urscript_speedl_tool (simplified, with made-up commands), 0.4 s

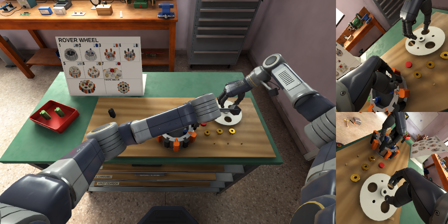R 284 554 474, -1 100 0, -100 -1 1, 38, tips 15 20 125, 24 73 125, 6 73 125, -10 40 66, -21 39 59. L 114 534 366, -1 100 -5, 0 -5 -100, 11, tips 15 -27 124, 16 -59 125, 7 -45 63, -10 -43 56, -22 -42 51. Base. Head 0 52. Camera 637, 0 79 61, 100 0 0

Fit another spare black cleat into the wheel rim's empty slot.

right: speedl(in_tool([0.000, 0.000, 0.000, 0.00, 0.00, 0.00]), a=5)
right: rq_move(155)
right: set_thumb([0.000, 0.000, 0.000])
right: set_index([0.000, 0.000, 0.000])
right: set_middle([0.000, 0.000, 0.000])
right: set_ring([0.000, 0.000, 0.000])
right: set_little([0.000, 0.000, 0.000])
left: speedl(in_tool([-0.001, -0.001, 0.024, 0.00, 0.00, 0.00]), a=5)
left: rq_move(255)
left: set_thumb([0.000, 0.000, 0.000])
left: set_index([0.000, 0.000, 0.000])
left: set_middle([0.000, 0.000, 0.000])
left: set_ring([0.000, 0.000, 0.000])
left: set_little([0.000, 0.000, 0.000])
set_base([0.000, 0.000, 0.000])
set_head([0.00, 0.00])
